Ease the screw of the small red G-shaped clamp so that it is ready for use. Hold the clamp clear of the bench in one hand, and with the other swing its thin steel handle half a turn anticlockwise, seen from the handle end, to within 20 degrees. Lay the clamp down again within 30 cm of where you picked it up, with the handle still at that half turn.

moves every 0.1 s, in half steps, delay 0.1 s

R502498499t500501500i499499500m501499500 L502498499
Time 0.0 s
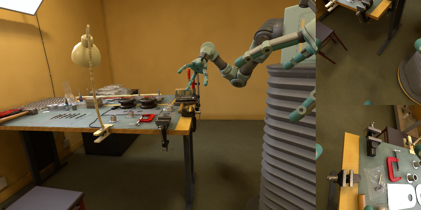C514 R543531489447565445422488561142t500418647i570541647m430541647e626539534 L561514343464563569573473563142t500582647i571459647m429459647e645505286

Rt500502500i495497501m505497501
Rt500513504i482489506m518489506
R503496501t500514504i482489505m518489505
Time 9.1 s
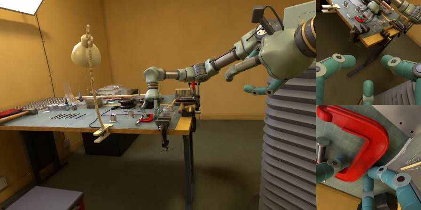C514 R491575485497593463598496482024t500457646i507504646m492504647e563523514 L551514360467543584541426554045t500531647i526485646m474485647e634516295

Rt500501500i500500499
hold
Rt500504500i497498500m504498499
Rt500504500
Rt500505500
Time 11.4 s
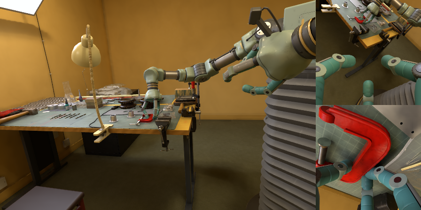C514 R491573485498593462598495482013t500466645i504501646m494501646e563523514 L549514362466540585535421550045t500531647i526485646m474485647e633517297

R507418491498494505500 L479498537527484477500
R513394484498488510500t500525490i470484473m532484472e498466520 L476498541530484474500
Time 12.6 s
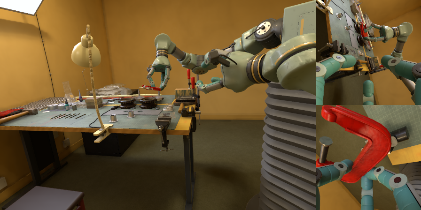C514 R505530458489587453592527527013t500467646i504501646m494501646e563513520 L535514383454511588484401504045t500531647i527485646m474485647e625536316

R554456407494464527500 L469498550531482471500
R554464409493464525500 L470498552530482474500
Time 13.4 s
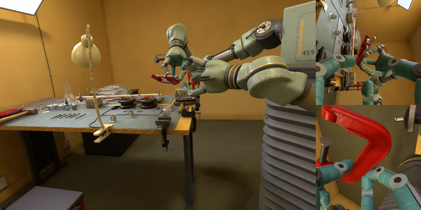C514 R518522435486582444571547553013t500467646i504501646m494501646e558517512 L525514398442500581462411473045t500531647i527485646m474485647e621543331

L503498501502500499500
hold
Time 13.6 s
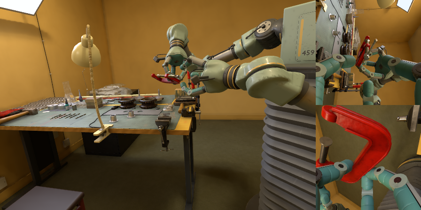C514 R518522435486582444570548553013t500467646i504501646m494501646e558518512 L525514398442500581462412473045t500531647i527485646m474485647e621543331

hold
L504496498
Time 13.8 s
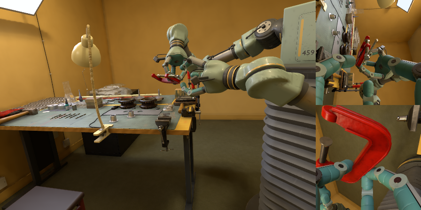C514 R518522435487582444570548552013t500467646i504501646m494501646e558518512 L525515398442500581462412472045t500531647i527485646m474485647e621543331

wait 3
R503496501 L504496498
R503496501499500503500
hold
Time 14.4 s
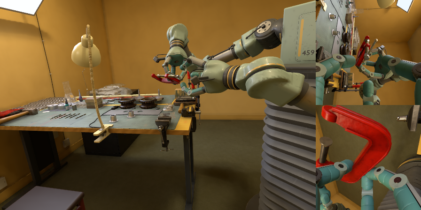C514 R518522435487582444570548552013t500467646i504501646m494501646e559518512 L525514398442500581462412472045t500531647i527485646m474485647e621543331

hold
hold
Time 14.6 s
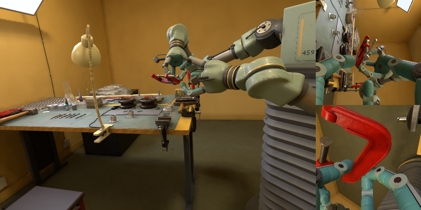C514 R518523435486581444570548552013t500467646i504501646m494501646e559518512 L525514398442500581462412473045t500531647i527485646m474485647e621543331

L500496504501498497500t500495500i497502501m505503500
L495498513503500497500
L487498525505500491500t500495500i496502500
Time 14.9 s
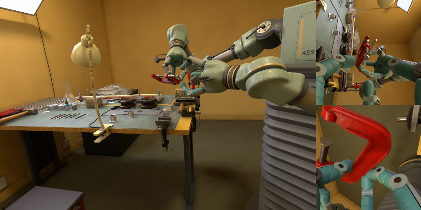C514 R518523435486581444570548552013t500467646i504501646m494501646e559518512 L525515398442500581461412472041t500528647i526485647m475486647e621543331

L479500533507500491500t500495500i495503500m505503500
L476500536507500491500t500495500i495503500m505503500
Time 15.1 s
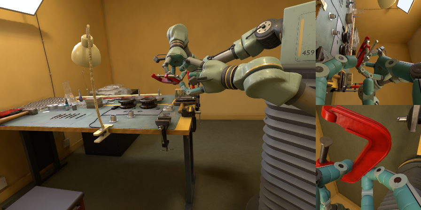C514 R518522435486581444570548552013t500467646i504501646m494501646e559518512 L523515401442500581458414470034t500525647i523487647m479487647e619542334

L477500534t500495500i495503500
L481498528t500495500i495503500m505503500
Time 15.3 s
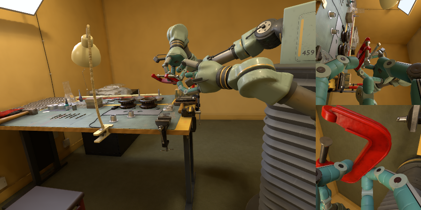C514 R518523435486581444570548552013t500467646i504501646m494501646e559518512 L521515403442500581457415469029t500522647i520488647m481489647e617542336

L489496520t500495500i495503500m505503500
L496496511t500495500i495503500m505503500
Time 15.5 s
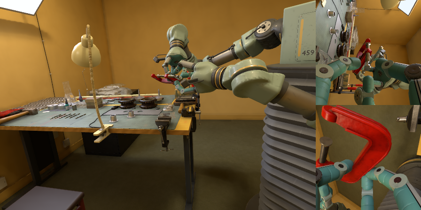C514 R518523435486581444570548552013t500467646i504501646m494501646e559518512 L519515406442500581456416469023t500519647i518490647m483490647e616541338

Lt500495500i495503500m505503500
L503496501t500495500i495503500m505503500
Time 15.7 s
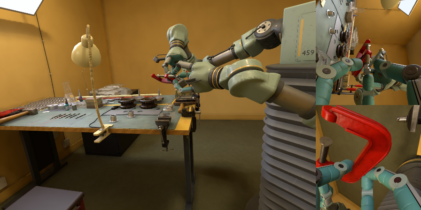C514 R518523435486581444570548552013t500467646i504501646m494501646e559518512 L518515407442500581456416469015t500515647i514492647m487492647e615541339

Lt500495500i495503500m505503500
Lt500495500i499500499m506503499
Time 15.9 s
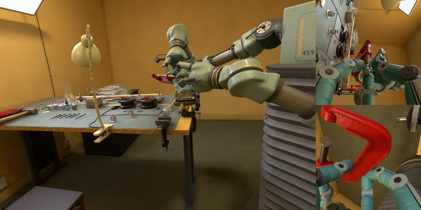C514 R518522435486581444570548552013t500467646i504501646m494501646e559518512 L518515407442500581456416469011t500513647i513493648m489494647e615541339

Lt500494500m506503499
Lt500494499m502500499
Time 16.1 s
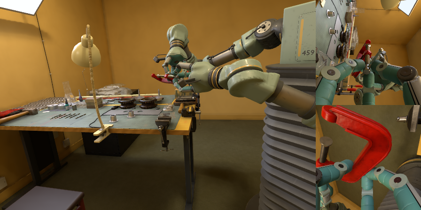C514 R518522435486581444570548552013t500467646i504501646m494501646e559518512 L518515407442500581456416469008t500511647i514492648m491495647e615541339

Lt500493499
Lt500495497i491505496m507504496
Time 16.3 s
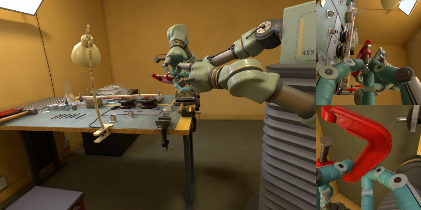C514 R518523435486581444570548552013t500467646i504501646m494501646e559518512 L518515407442500581456416469007t500508648i515491647m491494647e615541339

Lt500491494i485509492m514509491
Lt500490493i482511490m516510490
Lt500492495i486508492m513507492
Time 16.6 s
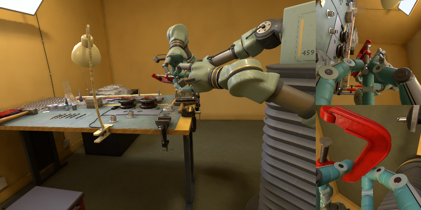C514 R518522435486581444570548552013t500467646i504501646m494501646e559518512 L518515407442500581456416469005t500508646i513493647m493497646e615541339

Lm512506493
L504496498502500499500m512505493
L504496498510500487500i486507493
L504496498522500471500
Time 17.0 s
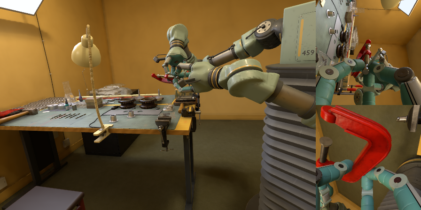C514 R518522435486581444570548552013t500467646i504501646m494501646e559518512 L518515407442500581455417468005t500508646i513493647m493497646e615541339

L503496497539500444500e499506518
L501496497554500424500
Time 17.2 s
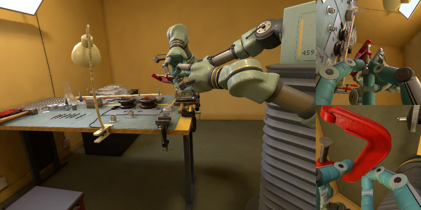C514 R518522435486581444570548552013t500467646i504501646m494501646e559518512 L518515407442500581441431458005t500508646i514493647m493496646e615541340

L501496497566500406500
L501496497572498399500
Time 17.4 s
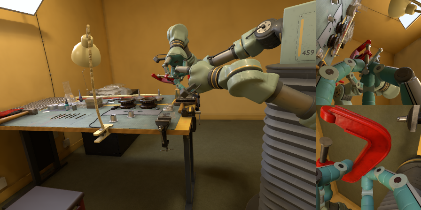C514 R518523435486581444570548552013t500467646i504501646m494501646e559518512 L518515406442500581426460447005t500508646i514493647m493496646e615542342

L501498497577500395500
L501498497577500395500
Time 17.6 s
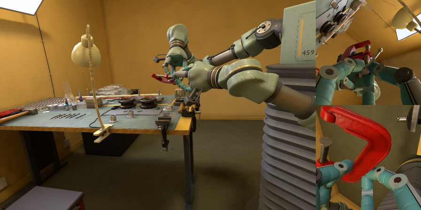C514 R518523435486581444570548552013t500467646i504501646m494501646e559518512 L518515406442500581420487442005t500508646i514493647m493496646e615543343

L501500497578500392500e496508532
L501498497576500393500
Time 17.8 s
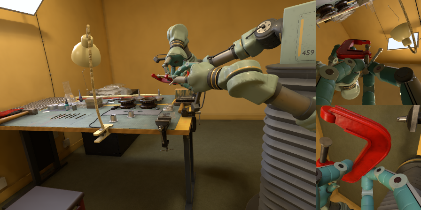C514 R518523435486582444570548552013t500467646i504501646m494501646e559518512 L517515406442500581424534445005t500508646i514493647m493496646e615544346

L501500497576500393500
L502500499576500393500t500492496i485507492m513504493
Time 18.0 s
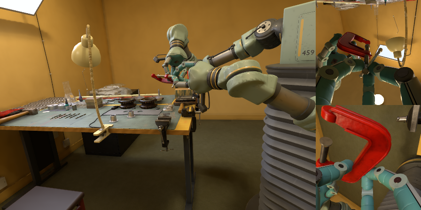C514 R518523435486581444570548552013t500467646i504501646m494501646e559518512 L517516406442500581439567457005t500508646i514493647m493496646e615545348

L504500498576500393500
L504500500576500393500e500508539
